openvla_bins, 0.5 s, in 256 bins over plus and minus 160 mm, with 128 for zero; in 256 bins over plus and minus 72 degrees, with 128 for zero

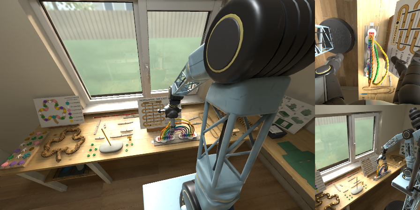R 88 140 806, -8 77 64, -14 -64 76, 140, tips 0 -83 176, 30 125 157, 0 81 178, -30 125 157. Base. Camera 905, 0 -76 -65

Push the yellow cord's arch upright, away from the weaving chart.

84 156 137 132 150 101 235 128 128 128 128 128 128 128 128 128 128 128 128 128 128 128
